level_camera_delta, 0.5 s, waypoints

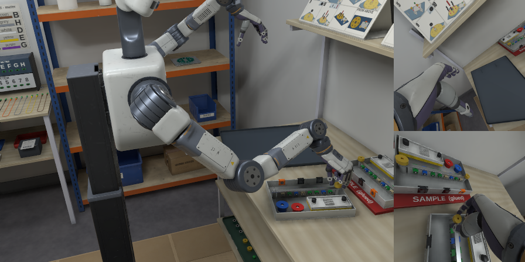R 454 762 1075, -1 100 1, 88 1 -48, 15, tips 16 26 125, 16 68 126, 7 45 70, -10 42 62, -22 41 56. L 209 350 1526, 0 100 0, -97 0 -23, 96, tips 15 12 123, 21 -106 124, 4 -106 125, -13 -107 122, -28 -104 102. Base. Camera 814, -3 44 90, 100 6 0

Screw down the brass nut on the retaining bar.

R500500500500500500485t489513499i511487499m500500499l500500500 B500500500
